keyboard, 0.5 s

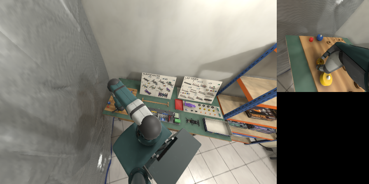R -264 1028 500, -16 98 -8, -42 0 91, 10, tips 15 29 124, 16 65 125, 6 44 70. Base. Camera 1053, 0 81 59, 100 0 0

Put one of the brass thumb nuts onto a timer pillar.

> d4 r96 x10 thumb 0 -5 2 index -1 6 3 middle 0 0 -5
